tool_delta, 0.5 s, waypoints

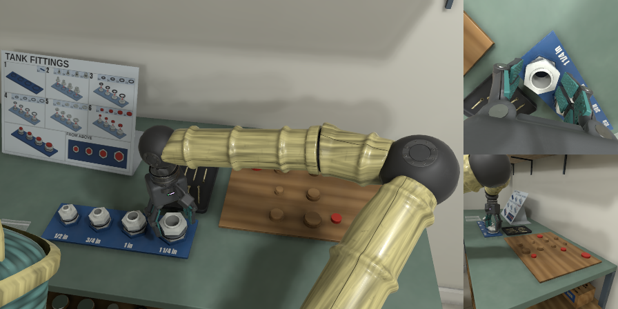R -150 809 663, 0 100 1, -90 0 -43, 73. Base. Camera 869, -1 67 74, 100 1 0

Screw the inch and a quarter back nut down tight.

R500501501500500489480 B500500500
